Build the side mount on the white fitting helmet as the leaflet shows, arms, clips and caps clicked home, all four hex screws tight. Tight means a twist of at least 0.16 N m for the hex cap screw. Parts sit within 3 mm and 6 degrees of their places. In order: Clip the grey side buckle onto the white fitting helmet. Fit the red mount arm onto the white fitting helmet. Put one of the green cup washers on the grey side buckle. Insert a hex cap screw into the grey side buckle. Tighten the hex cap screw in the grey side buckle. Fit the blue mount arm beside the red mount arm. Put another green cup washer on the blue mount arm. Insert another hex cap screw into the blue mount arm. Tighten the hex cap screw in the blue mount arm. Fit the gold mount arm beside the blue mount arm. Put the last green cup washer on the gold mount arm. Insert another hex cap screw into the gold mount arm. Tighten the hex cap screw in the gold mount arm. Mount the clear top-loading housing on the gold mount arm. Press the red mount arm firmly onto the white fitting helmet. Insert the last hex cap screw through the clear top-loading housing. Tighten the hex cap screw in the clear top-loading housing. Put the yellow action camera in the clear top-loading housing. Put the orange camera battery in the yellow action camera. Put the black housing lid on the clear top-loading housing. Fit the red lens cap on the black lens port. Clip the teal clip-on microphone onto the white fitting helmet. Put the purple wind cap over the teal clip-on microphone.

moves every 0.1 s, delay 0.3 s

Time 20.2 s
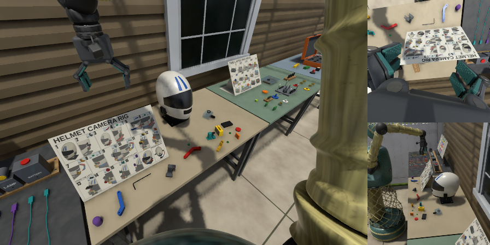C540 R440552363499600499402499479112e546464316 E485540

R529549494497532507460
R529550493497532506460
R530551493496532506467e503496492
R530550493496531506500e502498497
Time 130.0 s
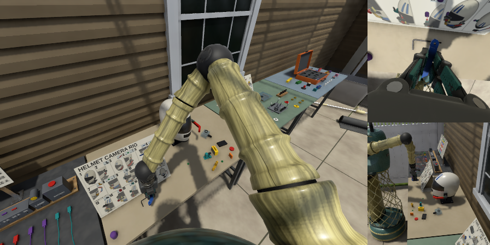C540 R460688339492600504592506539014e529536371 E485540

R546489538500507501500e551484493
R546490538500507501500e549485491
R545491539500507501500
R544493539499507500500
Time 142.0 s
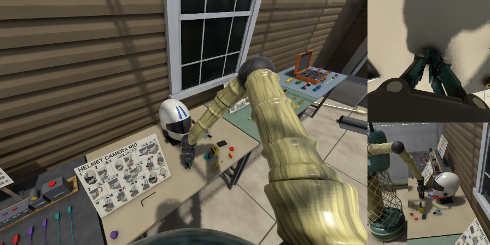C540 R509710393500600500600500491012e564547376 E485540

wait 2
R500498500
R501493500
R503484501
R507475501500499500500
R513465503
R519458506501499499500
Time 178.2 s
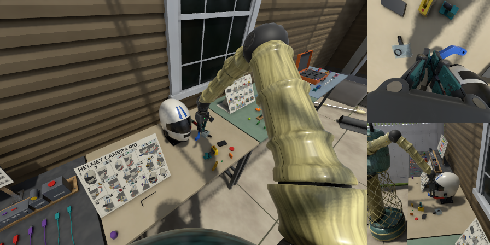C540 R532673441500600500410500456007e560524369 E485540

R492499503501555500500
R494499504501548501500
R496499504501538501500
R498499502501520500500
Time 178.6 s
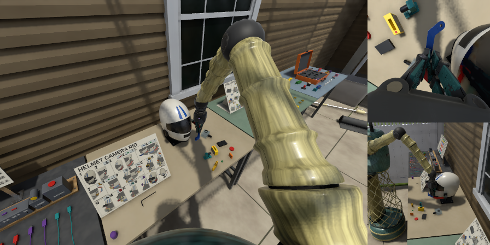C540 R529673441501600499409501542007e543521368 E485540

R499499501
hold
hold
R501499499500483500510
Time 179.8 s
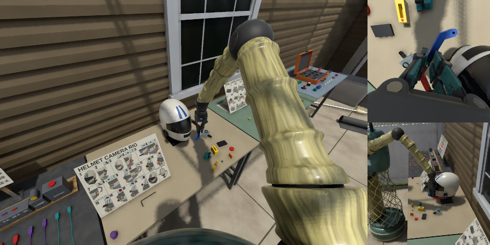C540 R531673441500600500401500487016e549521368 E485540

R504500506500442500500
R502500506500442500500
R501499506500443500500
R499500506500444500500
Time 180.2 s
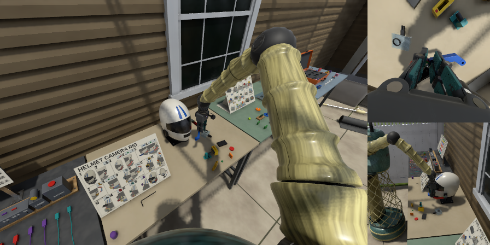C540 R533673442500600500438500422016e567526369 E485540

R498500507500445500500
R496500506501445500500e521520502
R495500505501445500500e520519501
R494500503500446499500e514517501
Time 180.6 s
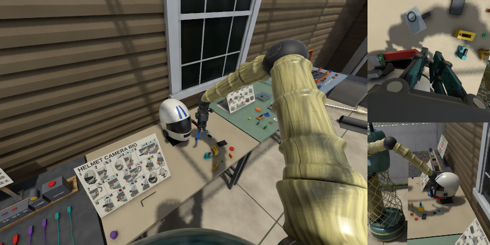C540 R534673446499600500530500405016e580533370 E485540

R493499503500447499500
R493500502500451500500
R494500500500457500484
R498500499500481500500
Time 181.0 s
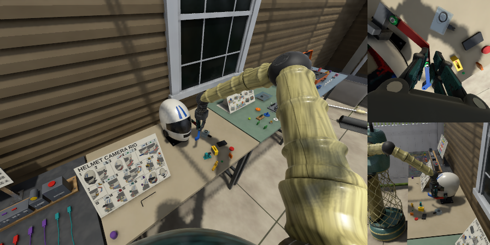C540 R532673448500600500587500450016e587542371 E485540

R501499499500514501500e501498499
R504499499500538501500
R505499498500549500500
R505499497500552500500e490485499
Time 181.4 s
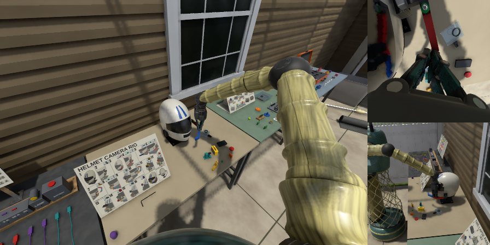C540 R531673448500600500600500500007e590546371 E485540

R504499496500552500500e490485498
R504499495500553500500e486484499
R503498494500554500500
R501499493500555500500
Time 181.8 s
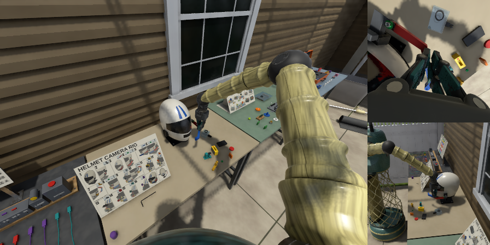C540 R533673447499600500574501433007e587541371 E485540

R499498493500555500500
R498499493500557500500
R497499493500558500500
R495498494500558500500
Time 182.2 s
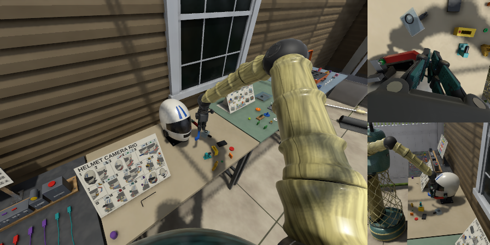C540 R534674444500600501501501400007e579533370 E485540

R494498495500557500500e466487498
R493499496500557501500
R493499498500557501500
R492499499500558500500
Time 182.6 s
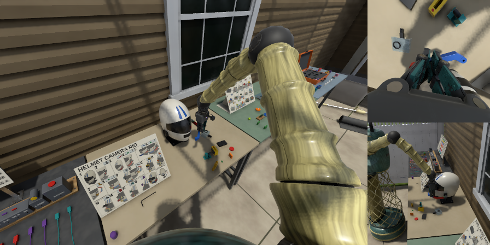C540 R533674441500600500423500436007e565525369 E485540

R492499501500558500500
R492499502501556500500
R494499503501550500500
R495499503501540500500
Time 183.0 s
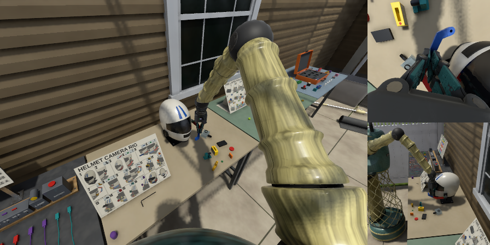C540 R530674441500600499402500519007e549522368 E485540

R497499502501521500500
hold
hold
R502498499500483500510
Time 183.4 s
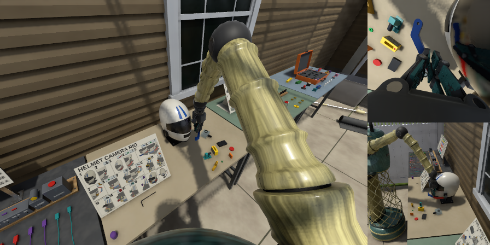C540 R528674442501600500435501576007e534522367 E485540

R503498497500464500509
R505498497500452500500
R507499496500446499500e540500503
R508501497500442499500e544503504
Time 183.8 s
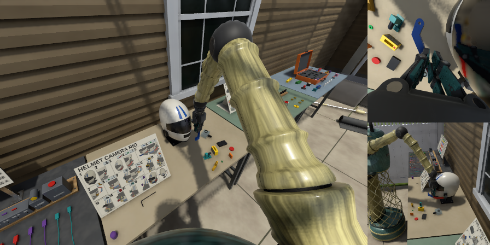C540 R528674442501600500429501571009e534522367 E485540

R508501500499442500500e542507504
R507500502499442500500e540509503
R506500503500442500500e540511502
R505499504500443500500e538513502
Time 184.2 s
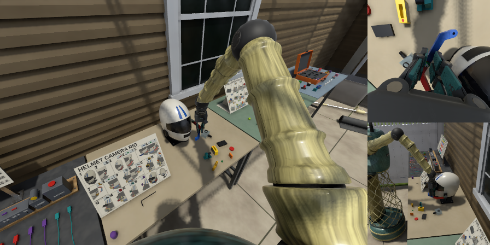C540 R531673441501600501401501488016e550521368 E485540

R504500505500443499500e536515502
R502500506500443499500
R501500507500443500500
R499500506500444500500
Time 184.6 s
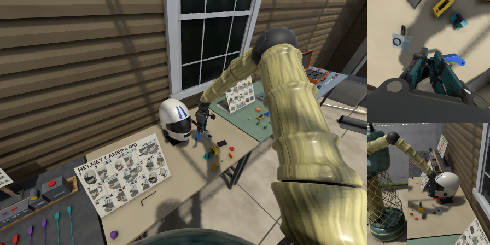C540 R534673442500600500447500415016e568526369 E485540

R498499506500445500500
R496500506500445500500
R495500505500447500500e517519501
R494500503500448500500e515518501
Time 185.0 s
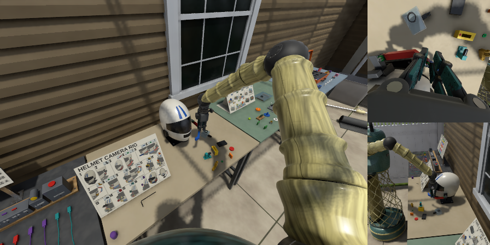C540 R534673445500600500531500405016e580534370 E485540

R493499503500448500500e512516501
R494500502500450500500e510515501
R494500500500455500500e508513501
R496500499500477500484
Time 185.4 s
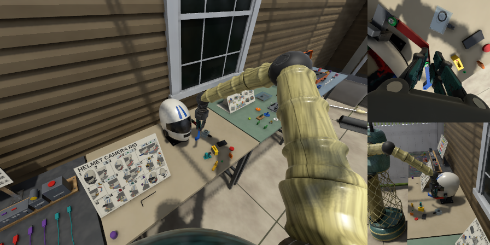C540 R532673448499600500590500456016e588542370 E485540

R501499500501511500500
R504500499501536500500
R505500498500548500500
R505500497500552500500e491487499
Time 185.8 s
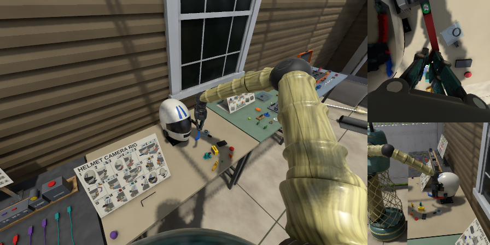C540 R531673448500600499600500501007e591547371 E485540

R505500496500552501500
R504500495500552501500
R503500494500554500500
R502500493500555500500
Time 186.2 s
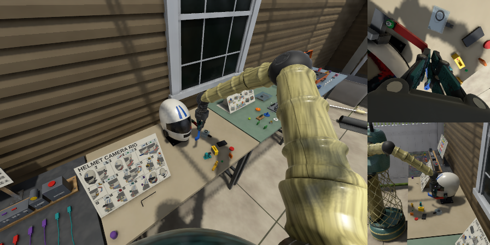C540 R533673447500600500582500442006e588541371 E485540

R500500493499555500500e478483499
R499500493499555500500e476484499
R498500493500556500500
R496499494500557500500
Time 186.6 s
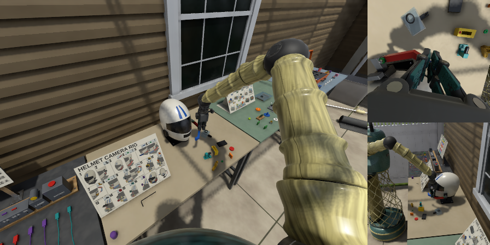C540 R534673445499600501503501400006e580533370 E485540

R494499495500557500500
R494499496500557501500
R493499497500557501500
R492500498500557501500
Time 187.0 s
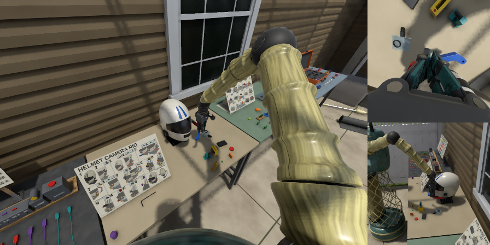C540 R533673442500600501426501433006e567526369 E485540

R492500500500558500500
R493499502500557500500e464499497
R494499503501551500500
R495500503501542501500
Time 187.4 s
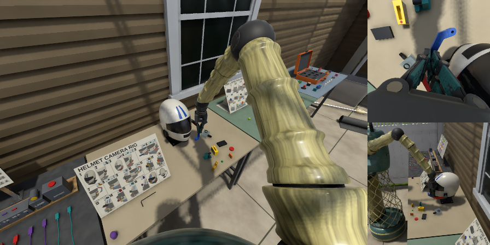C540 R530674441500600500401500514006e550522368 E485540

R497499502501525500500
R499499500500508500500
hold
hold
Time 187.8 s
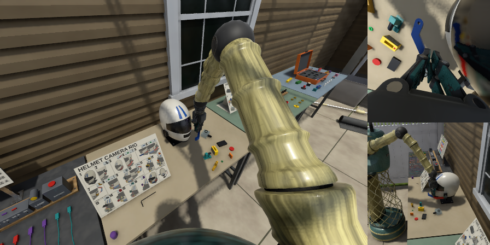C540 R528673442500600500434501575006e536522367 E485540

hold
R501499498501483500510
R503499497500465500500
R505499497500452499500
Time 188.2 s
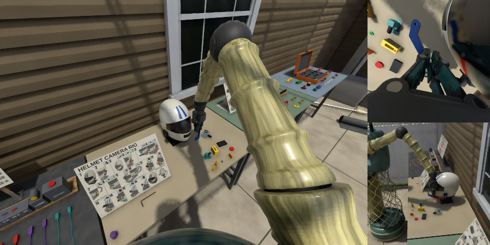C540 R528673442500600499436501577006e534522367 E485540

R507500497500445499500
R507500498499443500500
R507500500499443500500e544507504
R507500502500443500500e543509503
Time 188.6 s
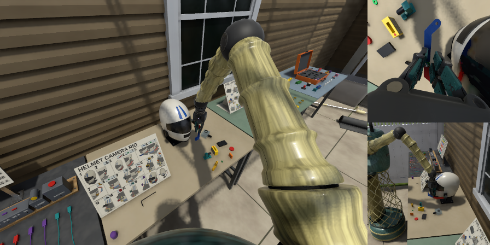C540 R529673441501600500409501541016e542521368 E485540

R507500503500442500500e541512502
R505500504500442500500e539514502
R503500505500443499500e536516502
R502499506500444499500e532517502
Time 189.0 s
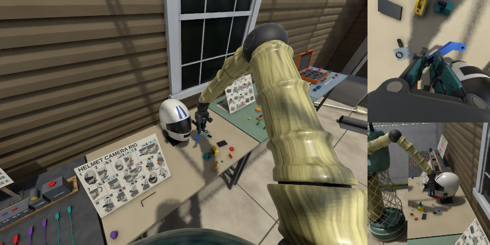C540 R532673441500600500416500446016e560523369 E485540

R501500507500445500500
R500500507500445500500
R498500506500445500500
R496500505500446500500
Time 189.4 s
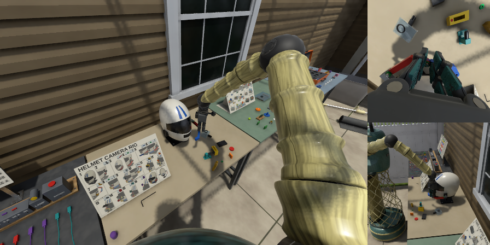C540 R534673443500600500476500403016e575530370 E485540

R495500505500447500500
R494500504500447500500e515519501
R494500503500448500500e513518501
R495500501500450500500e510515501
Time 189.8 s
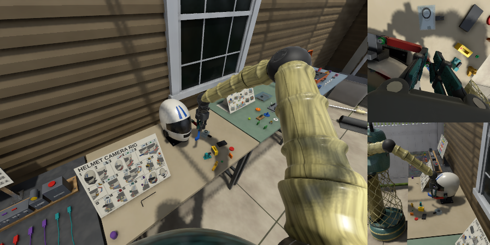C540 R533673446500600500556500417016e585538370 E485540

R493499500500454500500e508513501
R496500499500474500484e504507501
R500500500501507500500e499498500
R503499499501534500500
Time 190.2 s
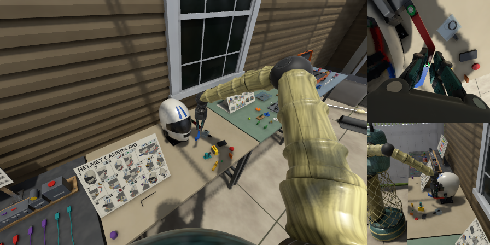C540 R531673448500600499600500490016e590545371 E485540

R505499498500547501500
R505500497500552501500
R505499496500553500500e489485499
R504499495500553500500
